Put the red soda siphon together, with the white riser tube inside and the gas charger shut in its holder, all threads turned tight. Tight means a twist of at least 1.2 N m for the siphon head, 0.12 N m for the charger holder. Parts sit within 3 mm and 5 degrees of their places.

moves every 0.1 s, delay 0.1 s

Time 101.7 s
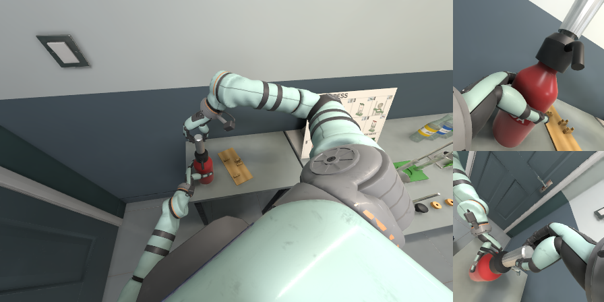C554 R476597332499600502400499492022t512517604i516552605m503552606e570569339 L479644332578527556558502418073t517497606i520412602m507413606e444623218 E464552

R500501502500533499500e497498502
R499501502500544500500
R500501502500548500500
R500500502500546500500
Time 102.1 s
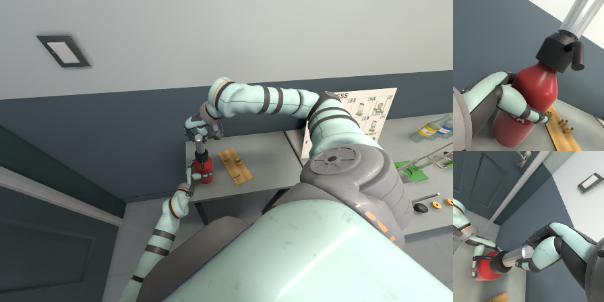C554 R476597333501600502407500537022t511517604i516552605m503552606e568568340 L480644332578527556558502418073t517497606i520412602m507413606e444623218 E464552

R500500502501536500500
R500500501501524500500
R500500500500512499500
R500500501500504499500
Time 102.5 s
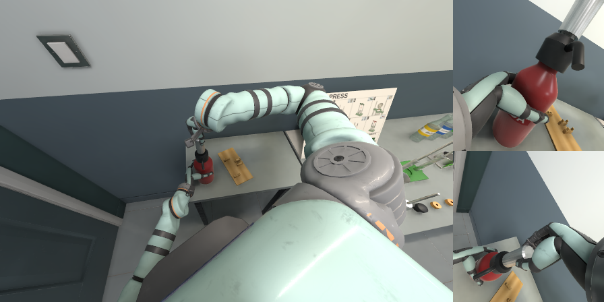C554 R477597333501600502440499580022t511517604i516552605m503552606e558564344 L480644332578527556558502418073t517497606i520412602m507413606e444623218 E464552

Rt503526492
R500500500
Rt502520495i501488496m501491496
R500500500500500500500t500507499i500496499m500497499 L500506499
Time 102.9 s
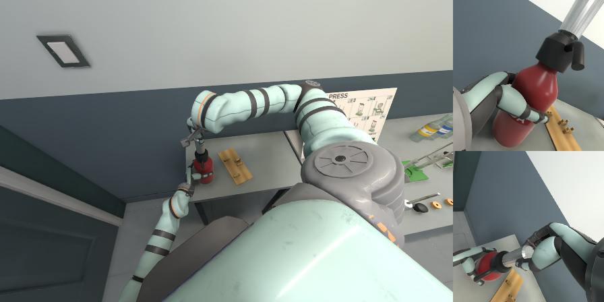C554 R476597334502600502443500582022t511517604i516552605m503552606e557563345 L480644332578527556558502418073t517497606i520412602m507413606e444623218 E464552

R499500500500501500500t499499500i500501500m500501500
R499500500t499499500m500501500 L500507499
R500498500t500499500i499502500m500502500
R501493499499499501500t500498500i499502500m500502500 L500507499
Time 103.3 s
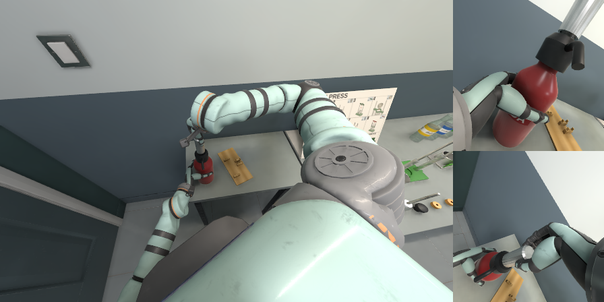C554 R476597333502600502444499583026t511515605i517554606m502553606e556563345 L479644332578527556558502418073t517497606i520412602m507413606e444623218 E464552

R501489499498499502500t500495499i499507499m500507499 L500508499
R500492502t501492499i500513499m501514498
R497496506t501496500i501513499m501513499
R492499505500495500500t501500500i502507500m501507500e498508499
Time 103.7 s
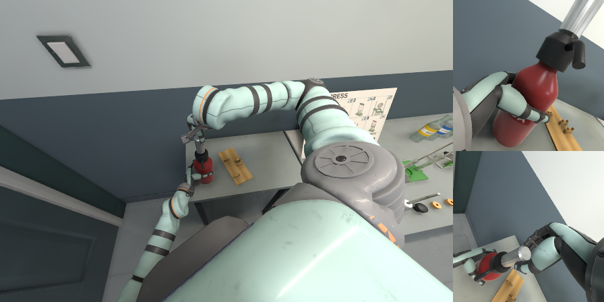C554 R477594333500600500443500582037t511511604i516561605m502560605e557561345 L479644332578527556558502418073t518497606i521411602m507413606e444623218 E464552

R488499503500490500500i501501500
R486499502500489500500
R484500502500489500500t501504500i500499500
R485500506500489500500t501506500
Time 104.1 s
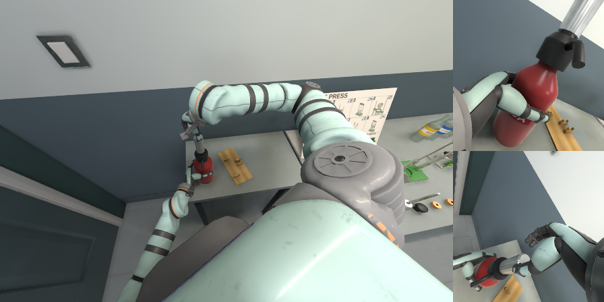C554 R472594335500600500434500575048t512507604i517568605m503568605e556565345 L479644332578527556558502418072t518497606i521411602m508412606e443623218 E464552

R489500510500488500500t500508500
R495500513500488500500
R501500513500489501500t496506500
R507500510500489501500
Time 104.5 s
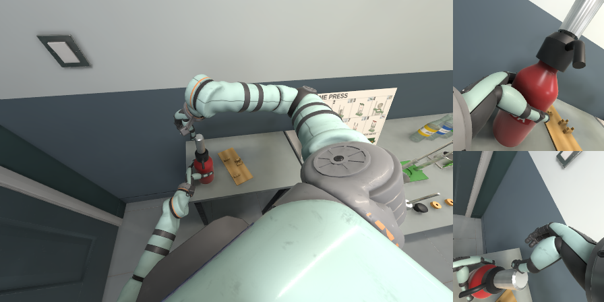C554 R468594338501600500422501563042t517513604i517567605m503567605e556567344 L480644332578527556558502418073t518497606i521411602m508412606e444623219 E464552

R511500506500488500500t495500501
R513500500500488500500t496496501
R513500493500488500500t497493501
R510501487500488500500t499491501
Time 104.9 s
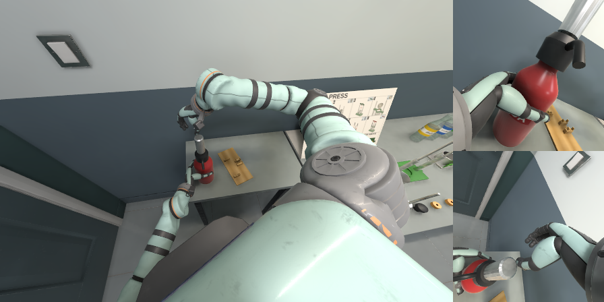C554 R471594340500600500413500549035t511520604i517567605m503567605e563568342 L480644332578527556558502418073t518497606i521411602m508412606e444623218 E464552

R505500484500489500500t502490500
R499500482500489500500t505491500e499507498
R493500483500489500500t508495500 L500508499
R488500487499488499500t508500500
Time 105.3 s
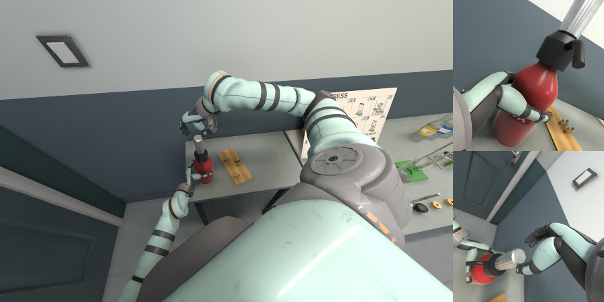C554 R474595334500600501405500532047t506508604i517567605m503567605e566569340 L479644332578527556558502418073t518497606i521411602m508412606e443623218 E464552

R484500491499488499500t507504500
R484500498500489500500t504507500
R486499503500489501500t502508500
R491499508500489500500t499508500
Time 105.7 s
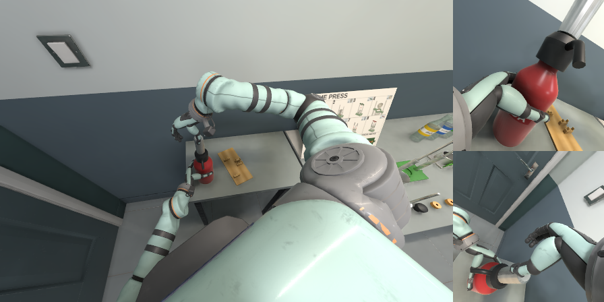C554 R469595331500600500401500515049t516506604i517567605m503567605e561571342 L479644332578527556558502418073t519497606i521411602m508412606e444623218 E464552

R496500512500489500500t497506500
R501500512500488500500t495503500
R507500510500488500500t493500500
R512500506500489500500t493496501
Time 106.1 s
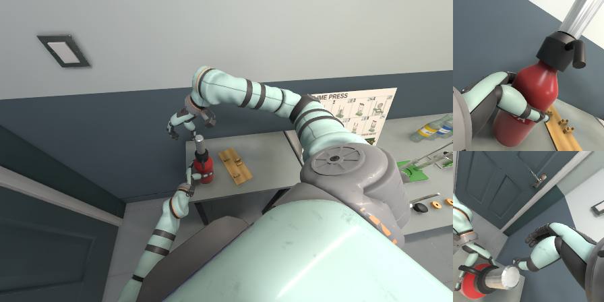C554 R466595334500600500400500498038t518517604i517567605m503567605e559572342 L480644332578527556558502418073t519497606i521411602m508412606e444623219 E464552

R515501502500489500500t495493501
R515501496500488500500t498490501 L499508498
R514501489499488500500t502489501
R509500484499489500500t505491501
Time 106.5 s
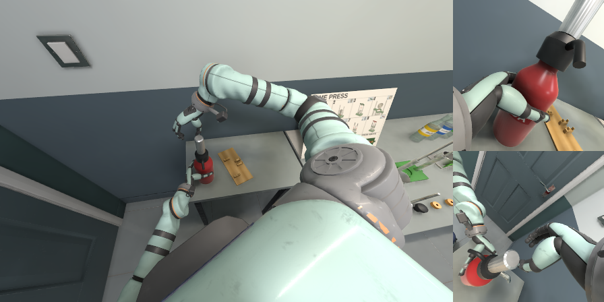C554 R472595335500600501402500481038t506517604i517567605m503567605e563572340 L480644332578527556558502418073t519497606i521411602m508412606e444623218 E464552

R503500482500489499500t509495501
R496500483500489499500t510501501e491506501
R492499485499489500500t508505500
R492493490499488500500t504508500
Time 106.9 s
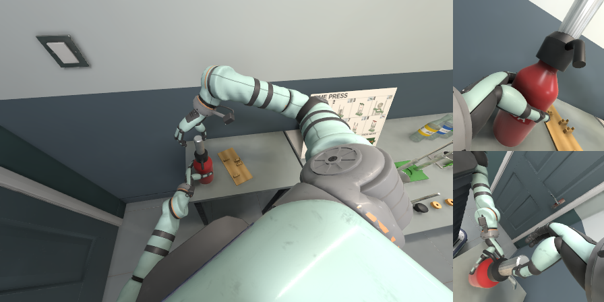C554 R473595328500600501407500464052t512503605i517567605m503567605e563573340 L479644332578527556558502418073t519497606i521411602m508412606e443623218 E464552

R495486495500488500500t501509500
R502485502500489500500t499507500
R508489508500489500500t497503500
R513495516500489500500
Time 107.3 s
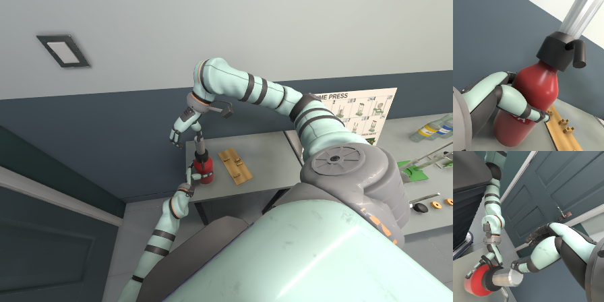C554 R472591326500600500414500448044t516511605i517567605m503567605e559571342 L480644332578527556558502418073t519497606i521411602m508412606e444623218 E464552

R515502519500489499500
R509511513500488499500
R502517505500489500500t499499500
R499513500500494500500
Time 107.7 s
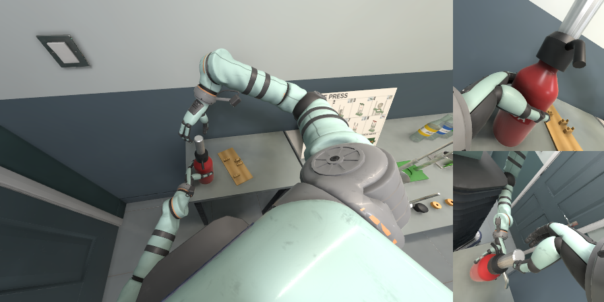C554 R477592332500600500425500434043t514512605i517567605m503567605e561570342 L479644332578527556558502418073t519497606i521411602m508412606e443623218 E464552

hold
hold
hold
R497499499
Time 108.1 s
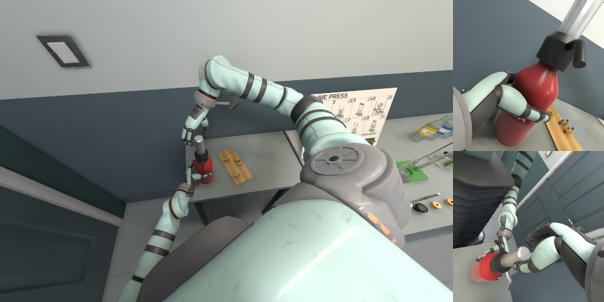C554 R477595332500600500429500430043t513512605i517567605m503567605e560572341 L479644332578527556558502418073t519497606i521411602m508412606e444623218 E464552

R494500497500500499500
R495500494
R498499491
R499499487t500502500
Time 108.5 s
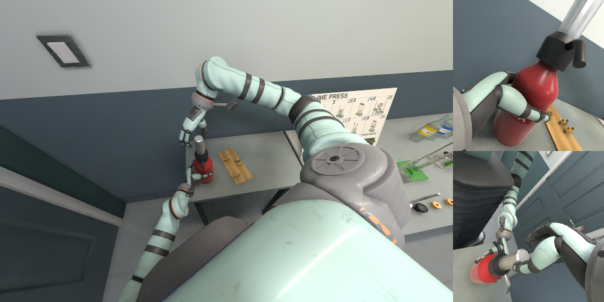C554 R476596330501600500429501430046t512509605i517567605m503567605e559572342 L479644332578527556558502418073t519497606i521411602m508412606e444623218 E464552

R497500486
R493500487t500506500
R489499490t499508499
R490492494t498509499e489501502 L500508499
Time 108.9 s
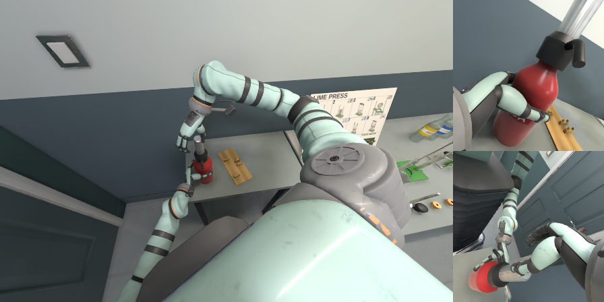C554 R474596325501600500428501430047t515507605i517567605m503567605e558573342 L479644332578527556558502418073t519497606i521411602m508412606e443623218 E464552

R493486499t496507499
R499485506
R506488513t498499500
R511495519t500497501
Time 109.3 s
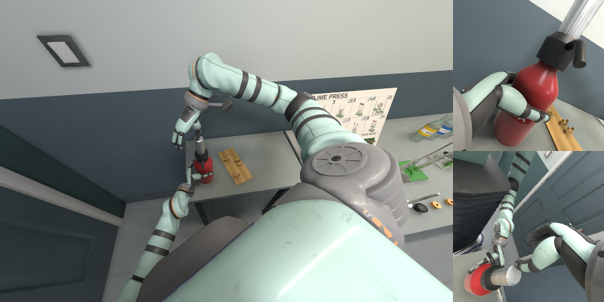C554 R473591325501600500429501430040t512515604i517567605m503567605e555571343 L480644332578527556558502418073t519497606i521411602m508412606e444623218 E464552

R513502522
R509511515
R503517506t501499500
R499512501
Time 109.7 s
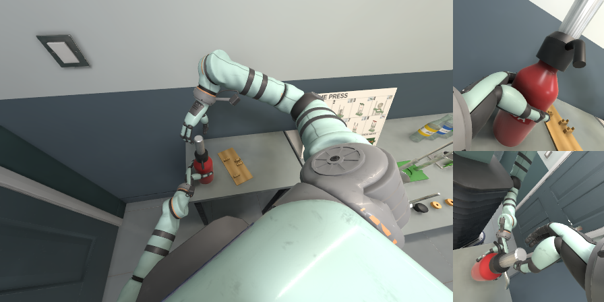C554 R478593332500600500429500430043t512512605i517567605m503567605e560570342 L479644332578527556558502418073t519497606i521411602m508412606e443623218 E464552

R499504500
R499500500
hold
R499500501t500503500i500497500m500497500
R498503501t500508500i500492500m500492500
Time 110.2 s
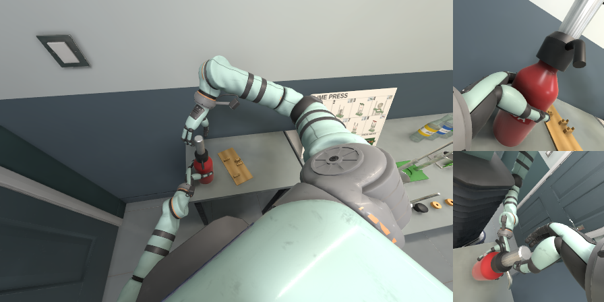C554 R478596332501600500429501430043t513512605i517567605m503567605e560572341 L479644332578527556558502418073t519497606i521411602m508412606e444623218 E464552

R497506501500500501500t500512500i500488500m500488500
R498505501t500503500i500499500m500499500
R499501501t500509498i500496499m500499499
Rt501517495i500493498m500498498
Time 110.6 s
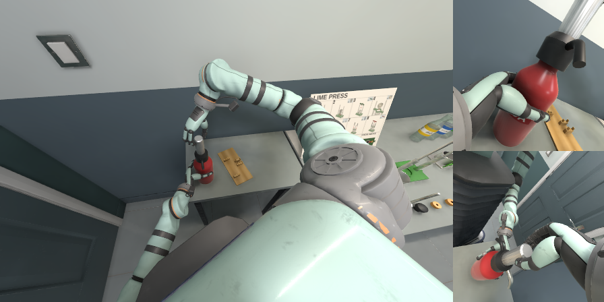C554 R477598333500600500429500430029t513518605i517560605m503560605e560574341 L479644332578527556558502418073t519497606i521411602m508412606e443623218 E464552

Rt502523493i500487497m500494498
hold
Rt502523493i500486496m500494499
hold
R499499499500502500500i499486496
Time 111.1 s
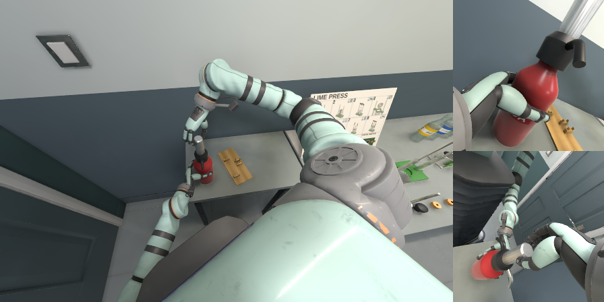C554 R477598333500600500429500430023t512521604i518557605m503557604e560574341 L479644332578527556558502418073t519497606i521411602m508412606e443623218 E464552

R499500499500514500500t503523492
R498500500499529500500e517503494
R499500500500539500500
R499500500500544500500e520497494
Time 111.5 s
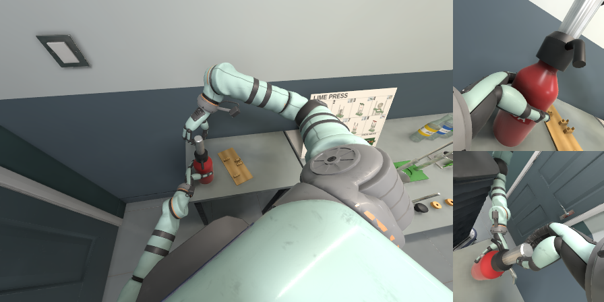C554 R477598333500600500411500454023t512521604i518557605m503556604e564574339 L479644332578527556558502418073t519497606i521411602m508412606e443623218 E464552

R498500500500546500500
R498500500500546500500e507495499
R498500500500546501500
R498500501500546501500
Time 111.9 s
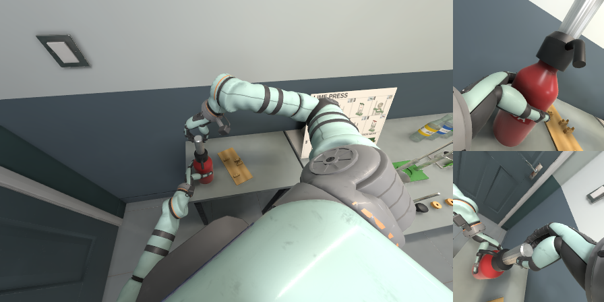C554 R477598333501600500402501520023t512521604i518557605m503557604e570572338 L479644332578527556558502418073t519497606i521411602m508412606e443623218 E464552

R498500501500547500500
R498500501500547500500e468492513
R498500501500546500500
R498500502500545500500
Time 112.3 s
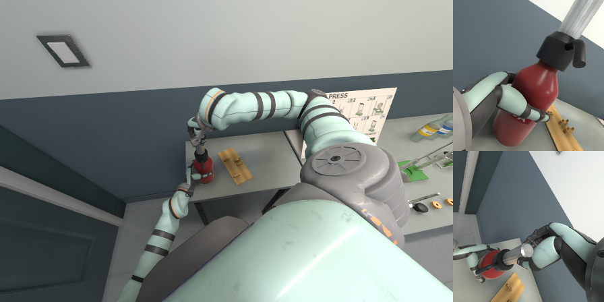C554 R477598333500600499438501579023t510522604i518557605m503557605e562568342 L479644332578527556558502418073t519497606i521411601m508412606e443623219 E464552

R499500502500541500500t507522493m501494498
R500499502501535500500e465457510
R501499503501522499500t512522493m500493498
Rt515522492
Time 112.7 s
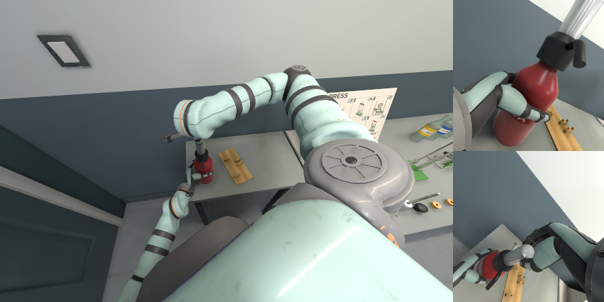C554 R477598333499600500488500599022t504522603i519555604m504558605e546555347 L480644332578527556558502418073t519497606i521411602m508412606e444623219 E464552

Rt517523492
hold
Rt513517495i498491497m500495498
R499499501t504506499i499497499m500499499e498494500
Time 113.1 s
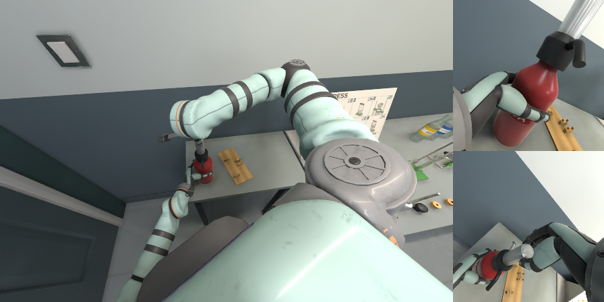C554 R477598333500600500491500600022t506522603i519556605m503557605e543552348 L479644332578527556557502418073t519497606i521411602m508412606e443623219 E464552

R498499500500500500500t498500500i501500500m500501500e496490500
R498499500t499499500i500501500m500502500e496491500
R499499500500501500500t500498500i500502500m500502500e497494500
Rt501498500i500502500m500503500e498496500
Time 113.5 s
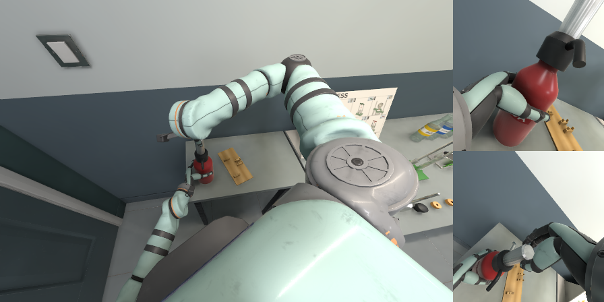C554 R477598333500600500491500600025t503520603i519557605m503558604e542549348 L479644332578527556557502418073t519497606i521411602m508412606e443623218 E464552

R499499501500498500500t502493500i500506500m500506500
R500499501500486500500t505494501i499506501
R500499500499473500500t506495501m500504501
R501500500499463500500t506498501e541536492
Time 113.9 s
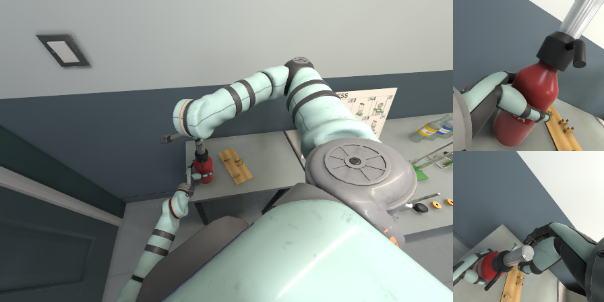C554 R477598333500600500477500597037t507514604i519563605m503564605e545550348 L480644332578527556557502418073t519497606i521411602m508412606e444623218 E464552

R501500500500457500500
R501500500500453501500t503500500
R500499500500452501500
R499499500501457501500i500501500e529505489
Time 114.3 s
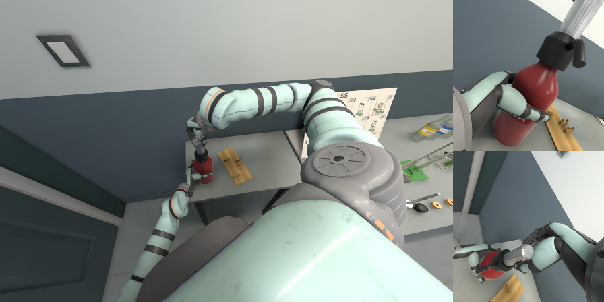C554 R477598333501600499423501563039t512513604i518564606m503565605e563562343 L479644332578527556557502418073t519497606i521411602m508412606e443623218 E464552

R499499500500465501500
R499499500500480501500
hold
R500499500500499500500
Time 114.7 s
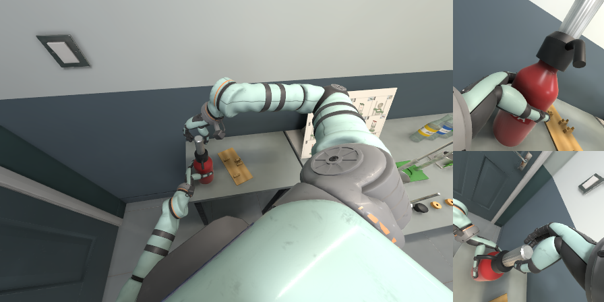C554 R477598333499600501404499526039t512513604i518565606m503565605e571563340 L479644332578527556557502418073t519497606i521411602m508412606e443623218 E464552

hold
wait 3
R499500501499500499500t500506500i500494500m500494500
R500500502499501499500t500511500m500490500
Ri500494500m500494500
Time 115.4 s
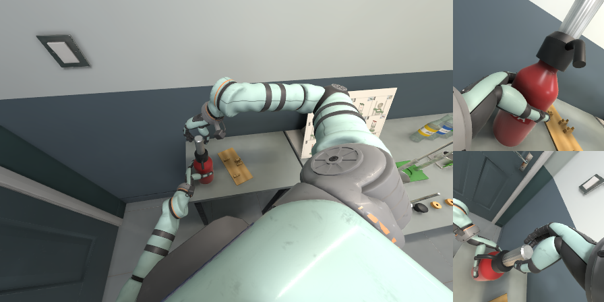C554 R477598333500600500403500526038t512514604i518564606m503564606e571563340 L479644332578527556557502418073t519497606i521411602m508412606e443623218 E464552

R500499501500499500500t500499500i500494500m500494500
R499499500500499500500t501504499i499496499m500499499
R498500500500501500500t501513496i499491497m500497498
Rt502523493i499487496m500495498
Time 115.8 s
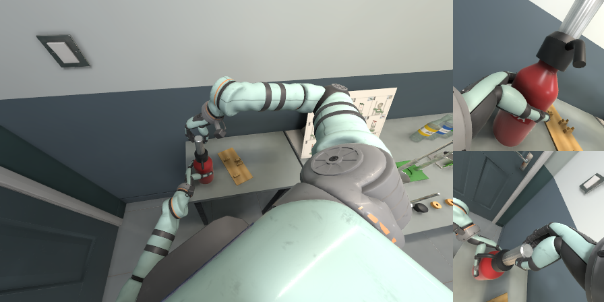C554 R477598333500600500403500526027t513518605i518558606m503557606e571563340 L479644332578527556558502418073t519497606i521411602m508412606e443623218 E464552

R499499501500502500500t502524492i500487496m500494498
R499499501500513500500t503524492i500486496m500493498
R499499501500528499500
R499499501500538499500
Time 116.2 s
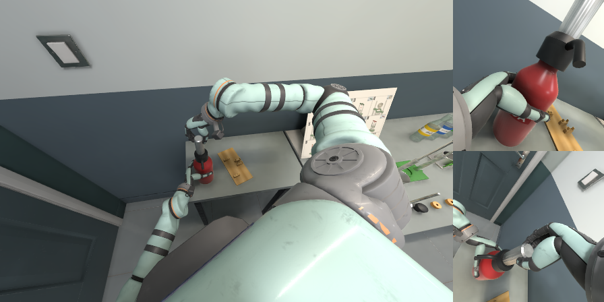C554 R477598333500600499405500530023t512520604i518556605m503556605e571563340 L479644332578527556558502418073t519497606i521411601m508412606e443623218 E464552

R499499501500544500500
R499499501500547500500t509522493i498488496
R500499502501546499500t512520494i497490496
R501499503501542499500t516517496i497493498
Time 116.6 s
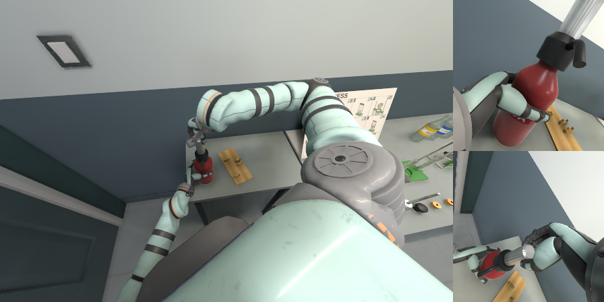C554 R477598333500600498444501583021t503522603i520553605m503557605e558560345 L480644332578527556557502418073t519497606i521411602m508412606e443623219 E464552

R501499503501536500500t519516497i497495499
R502499502500522500500t518516496i498498500
Rt508515496i499498500m500487496
Rt496507498i500497499m501492498
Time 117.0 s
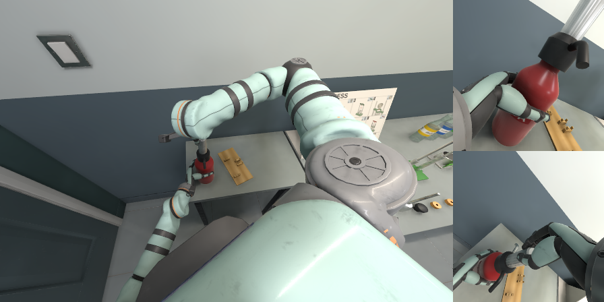C554 R477598333500600500490500599010t518530602i517547603m503557605e544550348 L480644332579527555557502418073t519497606i522411602m508412606e444623219 E464552

Rt493501501i500498500
Rt494499501i501500500m500496499 Lt497473499i496514503m497514500
R500500500t494494501i500505501m500499499 L498506499498500499500t499491501i499505502m499505501
R499500500t494486502i500513502m500507500 L499505499t500501500i500499500m500499500
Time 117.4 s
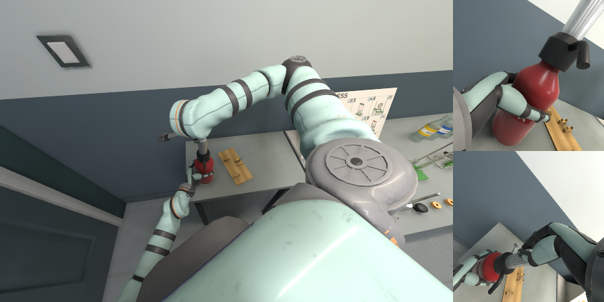C554 R477598334500600500491500600005t519533602i517547603m504555605e543550348 L480644332578527556557503418073t519497606i522411602m508412605e444623218 E464552

Rt494480502i500518502m500511500 L499504499t499501500i500499499
Rt495480502i500515501m500511501 Lt498500500i499499499m500498499
Rt495483501 Lt497500500i499498498m500498498
R501499498500498500500m500503500 Lt498504499i499493496m499494496
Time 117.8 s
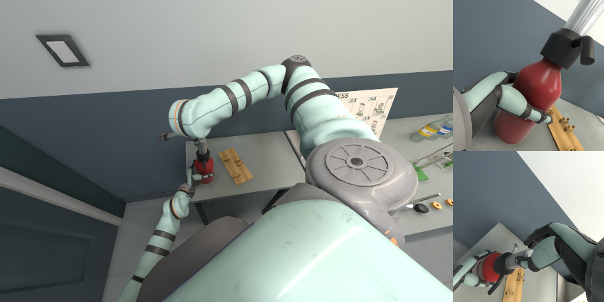C554 R477598333500600499491501600034t514517604i517563605m504564605e543549347 L480645331578528555557501418079t521501606i522409601m509410605e444623217 E464552

R500499498500492500500t499498500 Lt495518493i498483490m497488493
R499498498500485500500t501502500 Lt494524489i497484491m496488493
R500498498500482500500t501503500 L497498497t495519491
R500498499500483500500 L493497495t496510494i498496497m498497498
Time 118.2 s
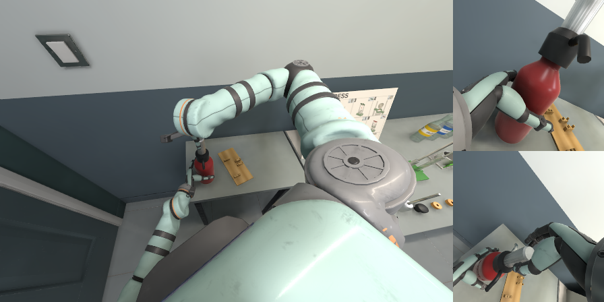C554 R477598333501600499479501598045t512509604i517567605m504567605e547553347 L480645331579528555557501418081t516515601i520395593m506399599e444623217 E464552

R500494499500486500500 L488496491t499503498i499500500
R500488498500489500500t500501500 L483495488t499501499i499502502m499500500
R499480497500488501500 L480494487i499503503
R500473496500484500500 L478494486i499504503
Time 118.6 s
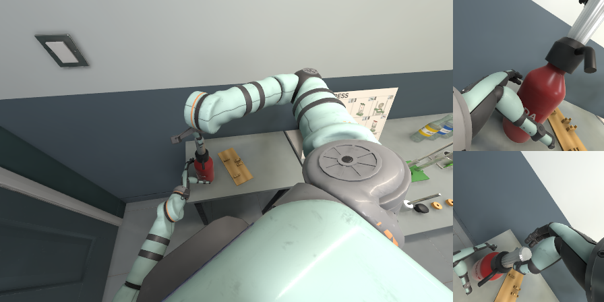C554 R477596333501600499458501591043t513511604i517567605m504567605e553556345 L475644328578528555557501418081t513524596i518392591m504396597e440624213 E464552

R501468492500482500500 L479492484i500504503
R502466489500483500500 L480490482
R502472490500486500500 L480488479
R501480492500491500500 L481488478i500501501
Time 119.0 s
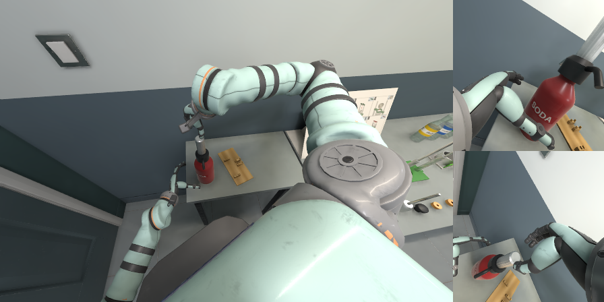C554 R477583331501600499437501578043t513511604i517567605m504567605e558550345 L466641322578528555557501418081t513525595i518396595m504396597e432624206 E464552

R501489495500495500500 L486490482
R500496498 L491492487
L496495493
hold
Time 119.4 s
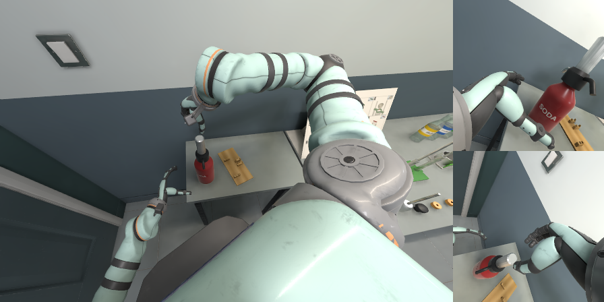C554 R478578329501600500430501571043t513511604i517567605m504567605e560547345 L460637314579528555557501418081t513524595i518397595m504396597e426623199 E464552

hold
hold
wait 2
R500498497
hold
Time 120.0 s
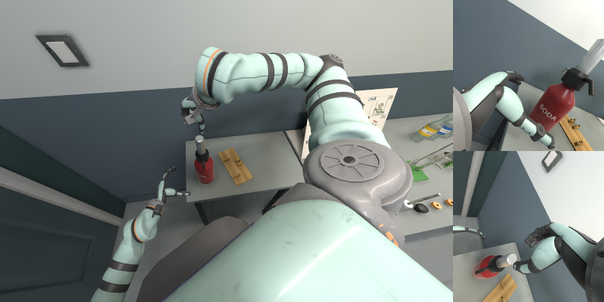C554 R478578329501600499430501571043t513511604i517567605m504567605e560547345 L459637314579528555557501418081t513524595i518397595m504396597e426623198 E464552

R501499498
hold
hold
hold
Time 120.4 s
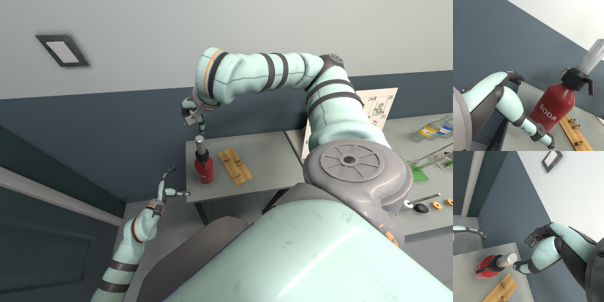C554 R478578329501600499430501571043t513511604i517567605m504567605e560547345 L459637314579528555557501418081t513524595i518397595m504396597e426623198 E464552

hold
hold
hold
hold
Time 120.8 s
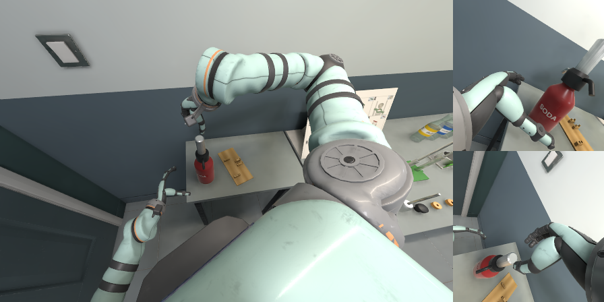C554 R478578329501600499430501571043t513511604i517567605m504567605e560547345 L459637314579528555557501418081t513524595i518397595m504396597e426623198 E464552

hold
hold
hold
hold
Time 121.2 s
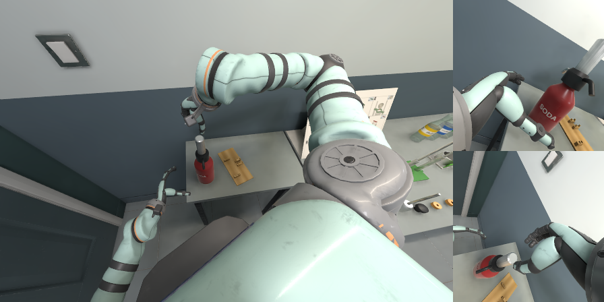C554 R478578329501600499430501571043t513511604i517567605m504567605e560547345 L459637314579528555557501418081t513524595i518397595m504396597e426623198 E464552

done
